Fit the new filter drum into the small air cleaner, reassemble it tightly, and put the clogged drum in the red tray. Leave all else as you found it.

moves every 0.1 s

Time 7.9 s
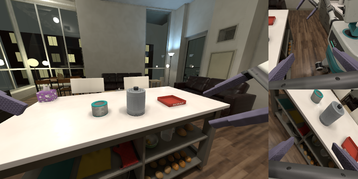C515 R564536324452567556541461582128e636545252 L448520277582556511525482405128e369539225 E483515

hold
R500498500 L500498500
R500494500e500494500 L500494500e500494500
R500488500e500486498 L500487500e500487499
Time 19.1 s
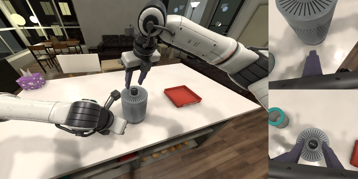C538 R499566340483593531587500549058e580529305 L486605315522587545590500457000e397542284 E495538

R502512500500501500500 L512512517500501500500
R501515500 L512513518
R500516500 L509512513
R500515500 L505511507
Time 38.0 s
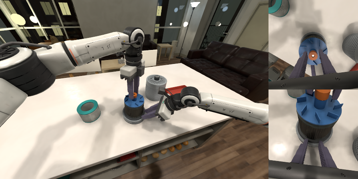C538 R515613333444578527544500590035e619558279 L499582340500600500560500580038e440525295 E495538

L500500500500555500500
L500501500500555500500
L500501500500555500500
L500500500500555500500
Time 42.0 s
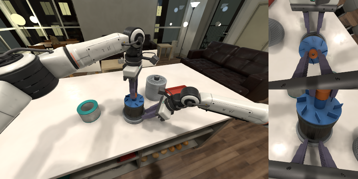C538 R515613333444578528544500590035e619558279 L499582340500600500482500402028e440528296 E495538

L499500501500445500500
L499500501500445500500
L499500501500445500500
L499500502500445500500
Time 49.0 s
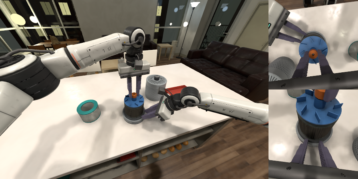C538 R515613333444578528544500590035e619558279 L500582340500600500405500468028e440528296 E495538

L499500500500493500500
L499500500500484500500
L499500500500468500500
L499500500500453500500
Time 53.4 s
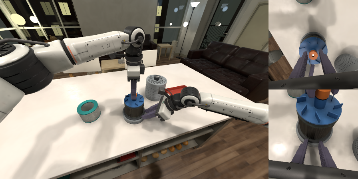C538 R515613333444578528544500590035e619558279 L499582340500600500509500600038e440523295 E495538

L500500501500554500500
L500500500500555500500
L500500499500555500500
L500500500500555500500
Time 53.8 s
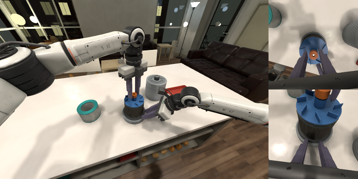C538 R515613333444578528544500590035e619558279 L499582340500600500580500561038e440525295 E495538

L500500500500555500500
L500500500500555500500
L500500500500555500500
L500500500500555500500
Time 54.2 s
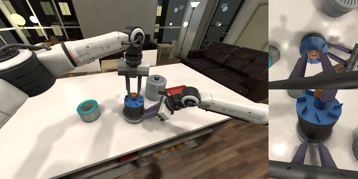C538 R515613333444578528544500590035e619558279 L499581340500600500598500482038e440526296 E495538

L500500500500555500500
L500500500500555500500
L500500500500555500500
L500500500500555500500
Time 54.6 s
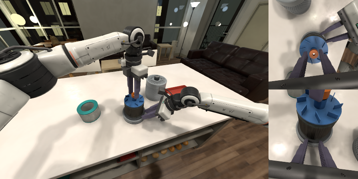C538 R515613333444578528544500590035e619558279 L499581340500600500553500415038e440527296 E495538

L500500500500555500500
L500500500500555500500
L500500500500555500500
L500500500500555500500
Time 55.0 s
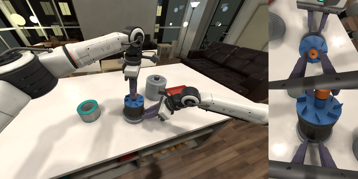C538 R515613333444578528544500590035e619558279 L499582340500600500473500404038e440528296 E495538

L500500500500555500500
L500500500500555501500
L500500500500554501500
L500500500500538500500
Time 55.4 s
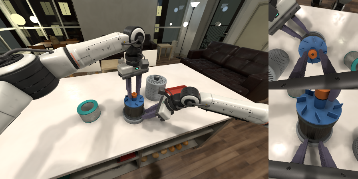C538 R515613333444578528544500590035e619558279 L499581340500600500411500455038e440528296 E495538

L500500500500516500500
hold
hold
L500500500500500500483
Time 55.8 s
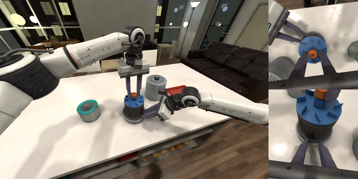C538 R515613333444578528544500590035e619558279 L499581340500600500405500468038e440528296 E495538

hold
hold
hold
hold
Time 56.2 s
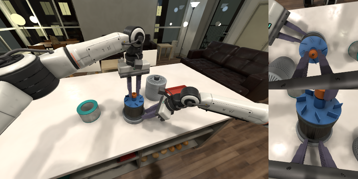C538 R515613333444578528544500590035e619558279 L500581340500600500405500468028e440528296 E495538

L498500500500494500500
L498500500499486500492
L498500500500471500500
L499500500500456501500
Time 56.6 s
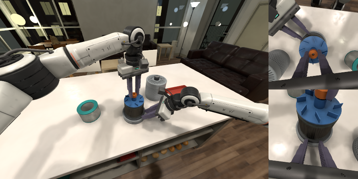C538 R515613333444578528544500590035e619558279 L499581340500600500420500440028e440528296 E495538

L499500500500447500500
L499500500500445500500
L499500500500445500500
L499500500500445500500
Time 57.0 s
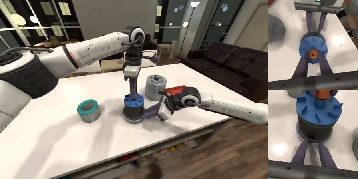C538 R515613333444578528544500590035e619558279 L499581340500600500489500401028e440527296 E495538

L499500501500445500500
L499500501500444500500
L499500501500444500500
L499500501500445500500
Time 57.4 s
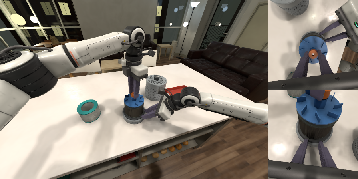C538 R515613333444578528544500590035e619558279 L499581340500600500566500425028e440527296 E495538

L499500502500445500500
L499500502500445500500
L499500502500445500500
L498500502500444500500
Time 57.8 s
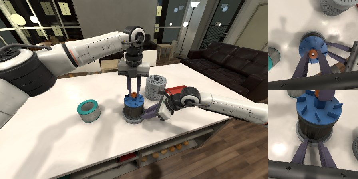C538 R515613333444578528544500590035e619558279 L500581340500600500600500498028e440526296 E495538

L498500502501444501500
L498500502501445501500
L498500502500445500500
L497500502500444500500
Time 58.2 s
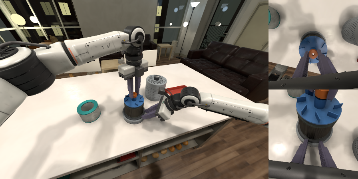C538 R515613333444578528544500590035e619558279 L500581340501600500569500573028e440525295 E495538

L497500502500444501500
L497499502500445501500
L497499501500445501500
L497498501501446501500
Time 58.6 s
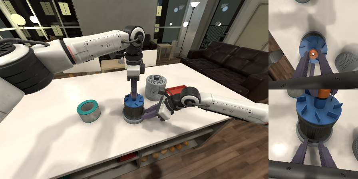C538 R515613333444578528544500590035e619558279 L500581340501600500493500600028e440523295 E495538

L497498501500461501500
L497499501500483501500
hold
hold
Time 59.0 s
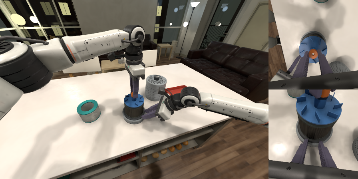C538 R515613333444578528544500590035e619558279 L500581340501600500468500595028e440522295 E495538

L497497501
L497494500
L496489499500501501500
L494487497500503501500
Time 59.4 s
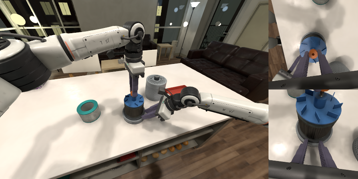C538 R515613333444578528544500590035e619558279 L499578340500600500469500595028e440521294 E495538

L491488490500508500500
L486493483500512500500
L479500475500517500500
L474507469499522500500
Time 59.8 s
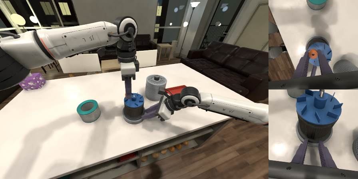C538 R515613333444578527544500590035e619558279 L491576331500600501490499599028e430519293 E495538

R502497499 L472515467499525500500
R504493498 L472523468498526501500
R507484496499501500500 L475529470499526501500
R510476494498503499500 L477534473499526501500
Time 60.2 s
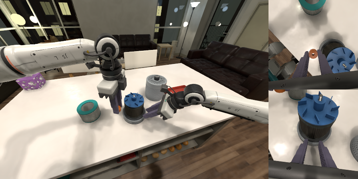C538 R517608332445579528545501589035e620556278 L480586317500600501528499596028e412524290 E495538

R510467494497506497500 L477537474499526500500
R508459495496510495500 L478538475499526500500
R505454497494513494500 L478538475499525500500
R501454500493515493500 L478537476499525501500
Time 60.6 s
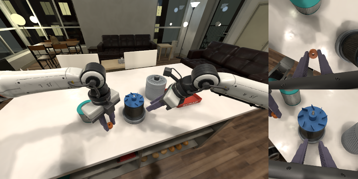C538 R520589330455584530559503580035e620549280 L470603306499600500563500578028e400534285 E495538

R493460503493516492500e472473532 L480535478500523500500
R485469507493516492500 L484533481500519500500
R475482512493516492500 L488528487500513500500
R468492516493516493500 L493522492499508500500
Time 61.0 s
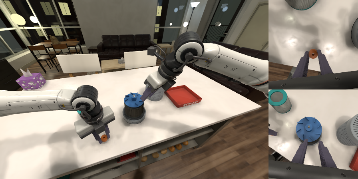C538 R512578334473592529577503563035e604538295 L464616299499600500580500559028e392541280 E495538

R467497516494514494500 L497515497499504500500
R471498514495512495500 L499508499
R479499510497509496500 L500503500
R487500506499505497500
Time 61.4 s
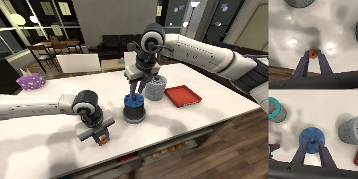C538 R501577339485595526587500550035e583533304 L463620299499600500582501557028e392543280 E495538

R494500503500502499500
R498500502
hold
hold
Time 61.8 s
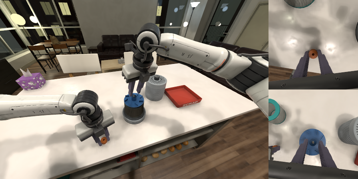C538 R500577340485595526587500549035e580532305 L463620299499600500582501558028e391543280 E495538

R500503500 L500500500500500500540
R499507501 L500500500500500500540
R499512502 L500500500500500500540
R498515502500501501500 L500500500500500500540
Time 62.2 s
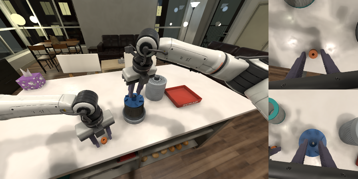C538 R500581340485595526587500549035e580533305 L463620299500600500582501558060e392543280 E495538

R499515501 L500500500500500500540
R499513500 L500500500500500500540
R499509500 L500500500500500500540
R500506501 L500500500500500500540
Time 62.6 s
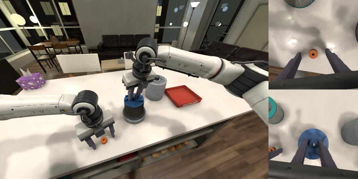C538 R499586340485595526588501548035e581536305 L463620299500600500582501558092e391543280 E495538

L500500500500500500540
L500500500500500500526
hold
hold
